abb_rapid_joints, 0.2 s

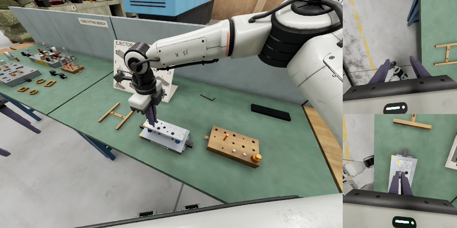R joints 108 3 -109 82 -70 75 14, 451 34 112, 1 0 -100, 86 -51 1, 7. L joints 85 83 -70 108 94 -104 85, 376 441 171, 0 0 -100, 87 -50 0, 72. Torso joints 328. Base. Head -7 49. Camera 148 -9 495, 65 -8 -75, -12 -99 0
T_ROB_R: MoveAbsJ [107.6,3.3,-109.3,82.4,-69.8,75.1,14.1], vmax, fine, tool0;
T_ROB_R: g_MoveTo 7.2;
T_ROB_L: MoveAbsJ [85.2,83.4,-70.4,108.4,94.1,-104.1,85.4], vmax, fine, tool0;
T_ROB_L: g_MoveTo 71.9;
Set_torso [328.4];
Set_base [0.0,0.0,0.0];
Set_head [-6.8,48.8];

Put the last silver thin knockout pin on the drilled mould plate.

T_ROB_R: MoveAbsJ [105.9,3.0,-110.5,82.8,-71.6,73.3,14.8], vmax, fine, tool0;
T_ROB_R: g_MoveTo 0.2;
T_ROB_L: MoveAbsJ [85.1,83.5,-70.5,108.4,94.1,-103.9,85.3], vmax, fine, tool0;
Set_base [-0.2,0.1,0.0];
